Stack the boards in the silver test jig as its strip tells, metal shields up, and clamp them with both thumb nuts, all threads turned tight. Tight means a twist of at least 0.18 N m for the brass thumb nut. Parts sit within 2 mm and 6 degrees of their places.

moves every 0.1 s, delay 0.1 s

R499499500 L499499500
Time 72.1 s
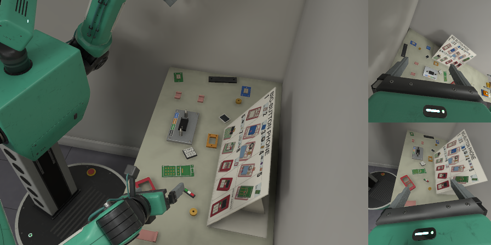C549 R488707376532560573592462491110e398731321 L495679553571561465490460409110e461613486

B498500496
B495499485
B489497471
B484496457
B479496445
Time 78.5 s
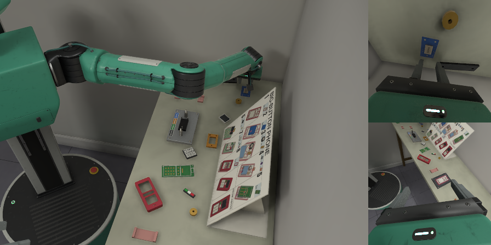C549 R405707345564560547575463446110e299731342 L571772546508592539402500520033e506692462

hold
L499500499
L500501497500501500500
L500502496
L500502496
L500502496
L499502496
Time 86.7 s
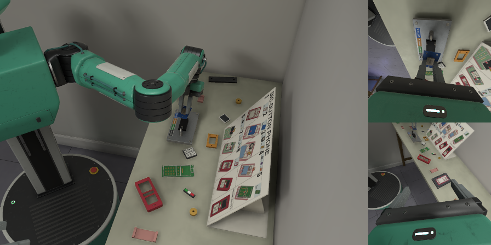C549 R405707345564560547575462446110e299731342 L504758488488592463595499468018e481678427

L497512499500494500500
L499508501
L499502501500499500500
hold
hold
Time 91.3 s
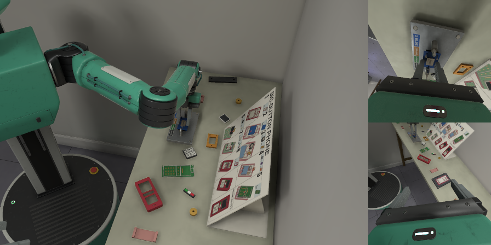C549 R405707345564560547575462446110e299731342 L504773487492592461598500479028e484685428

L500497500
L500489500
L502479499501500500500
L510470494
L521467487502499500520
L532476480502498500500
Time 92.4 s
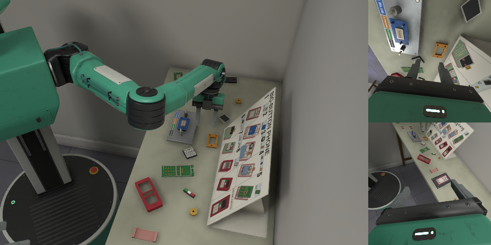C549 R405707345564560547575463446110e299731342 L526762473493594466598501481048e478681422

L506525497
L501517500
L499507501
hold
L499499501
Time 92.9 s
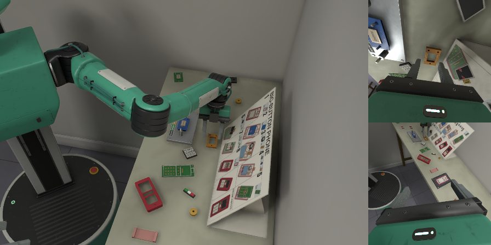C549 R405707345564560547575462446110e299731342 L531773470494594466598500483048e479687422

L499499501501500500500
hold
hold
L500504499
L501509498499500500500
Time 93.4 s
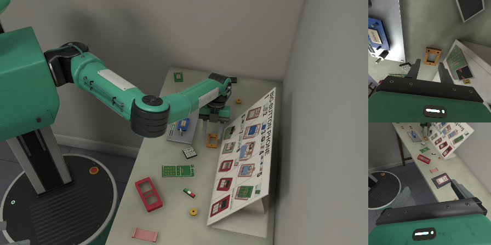C549 R405707345564560547575463446110e299731342 L531773470494594467598500483048e479688422

L501510498
L501507499
L500506500
L499505501
hold
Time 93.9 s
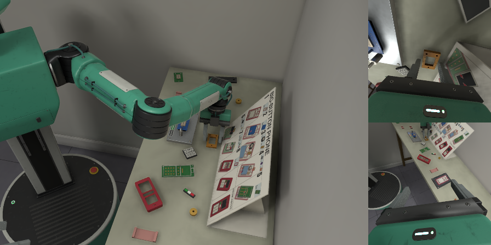C549 R405707345564560547575463446110e299731342 L532778469494594466598500483048e480690423

hold
L499499500500500499484
hold
hold
hold
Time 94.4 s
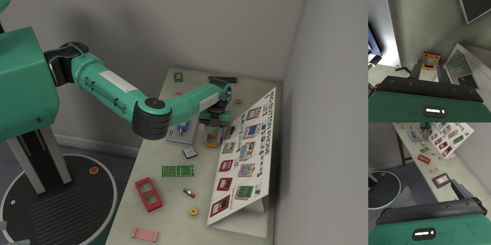C549 R405707345564560547575463446110e299731342 L532779469494594466598500483039e480691423

hold
L499499501500500500490
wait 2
L499493500
L499486500
L499479501
L498474502
L495465502
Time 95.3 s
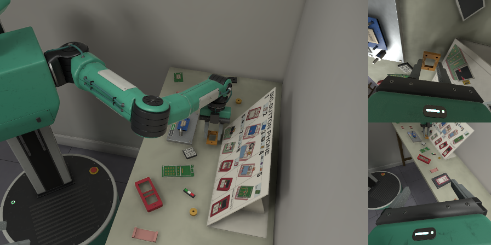C549 R405707345564560547575463446110e299731342 L532772469494594467598500483039e479688422

L489460506
L475469515
L461484525499501500500
L454494529499502500500
L454501529500502501500
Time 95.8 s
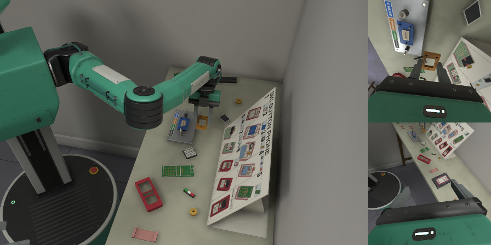C549 R405707345564560547575462446110e299731342 L519758477495594466598499482039e476678421

L460511525501502501500
L470519519
L484520511500501500500
L494517504500501500500
L498509501
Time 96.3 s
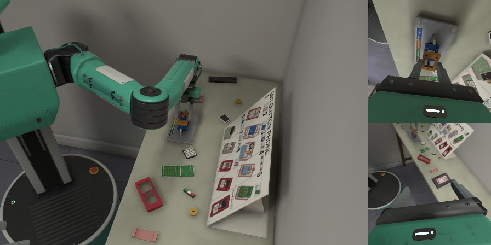C549 R405707345564560547575463446110e299731342 L504766487493594466598500479039e479681424

hold
hold
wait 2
L500501501
L500503501500500501500
L500504502
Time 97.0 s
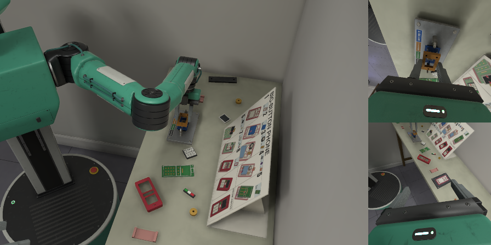C549 R405707345564560547575462446110e299731342 L504768487493594467598500479039e480683424

L500504501
L499505501
L499505501
L499504501
L499504501
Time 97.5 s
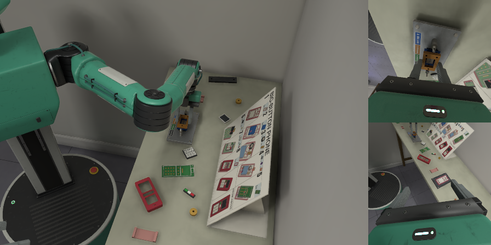C549 R405707345564560547575462446110e299731342 L504771487492594467598501479039e481685425

L499505501
L499504501
hold
L499500501500500501500
hold
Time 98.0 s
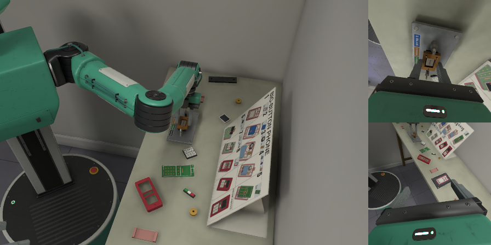C549 R405707345564560547575462446110e299731342 L504773487492594467598500479039e482686425

hold
L499499501
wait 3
L500499501500500499510
hold
L499499500500500500500
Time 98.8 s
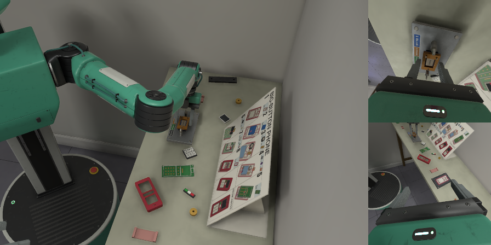C549 R405707345564560547575462446110e299731342 L504773487492594467598501479049e482686425

hold
L499496501
L499487502501500500500
L499478507504499500484
L497472522510497500500
L496473539515496501500
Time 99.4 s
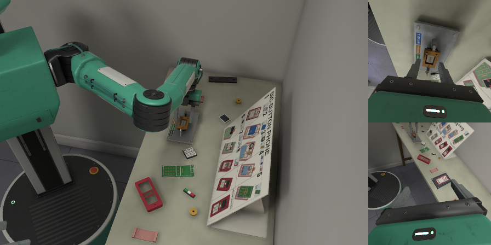C549 R405707345564560547575463446110e299731342 L504768488492595469598502479039e480684424

L496480551517496501500
L496489556517495500500
L495495559517495499500
L495497559517495499500
L495498559518495499500
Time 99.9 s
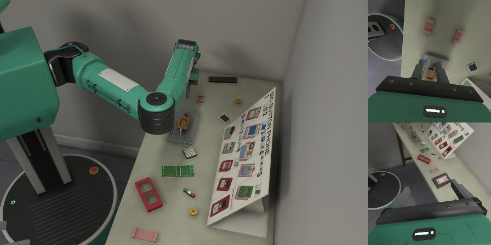C549 R405707345564560547575462446110e299731342 L502759515493600498599507489033e485691428

L495499559518495499500
L495500558518496498500
L495503558518496498500
L495508557517495497500
L496513553517496497500
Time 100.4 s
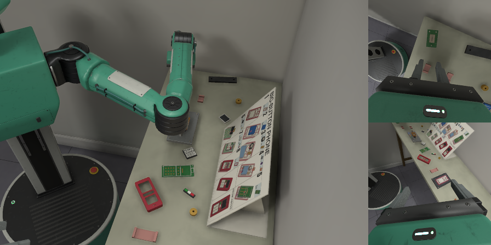C549 R405707345564560547575462446110e299731342 L500759546494595530600506500033e495705439

L496521542516497497500
L497525528513497497500
L498522514508498498500
L498516504504499499500
hold
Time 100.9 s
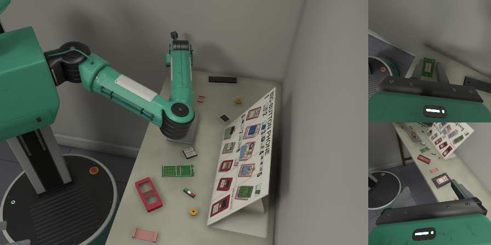C549 R405707345564560547575463446110e299731342 L499770566496586552600500508033e497720446

L499502500
hold
hold
hold
hold
L499504498
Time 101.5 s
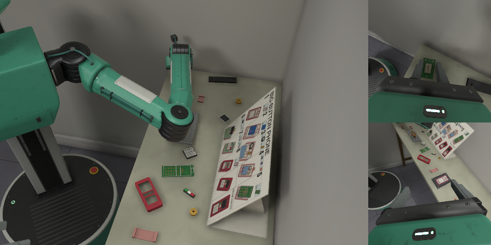C549 R405707345564560547575463446110e299731342 L498772566496585553600500508033e496721445

L499510496500501500500
L499511496
L499509497500501500500
L499507499
L499506500
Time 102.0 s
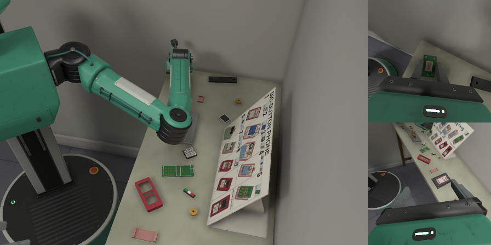C549 R405707345564560547575463446110e299731342 L499777564496585553600500506033e495723444

hold
L499500501
L499499501500500500478
hold
hold
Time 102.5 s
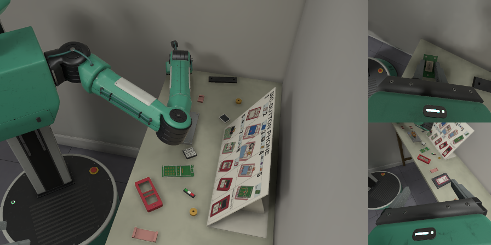C549 R405707345564560547575462446110e299731342 L499779564496585553600500506018e495724444

hold
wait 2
L499487500
L499474499500502500500
L499462493500503500500
L500455485500504499500
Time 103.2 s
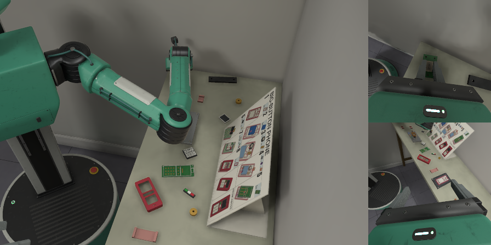C549 R405707345564560547575463446110e299731342 L499771563497585553600501505018e495722443

L501463470500505500500
L501477457500505500500
L500489449500505500500
L498496446500505500500
L496499445500505500500
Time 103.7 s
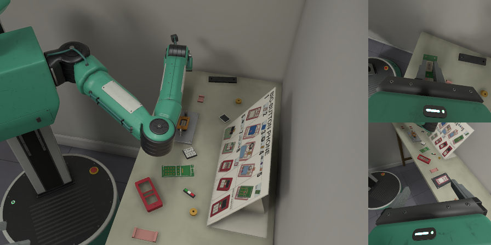C549 R405707345564560547575463446110e299731342 L500757543503585553600500496018e483715426

L494500445499505500500
L494500446499505501500
L494500446500505501500
L494500446500505500500
L496500446499505500500
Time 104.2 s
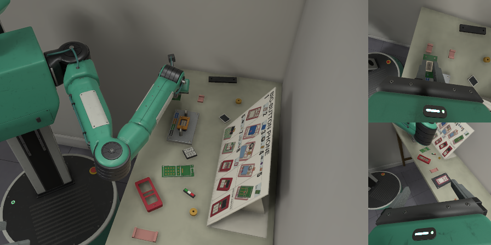C549 R405707345564560547575463446110e299731342 L497757512507584553599500486018e452714404

L503500447499505500500
L510502452500505500500
L517512472
L521521493
L516523503
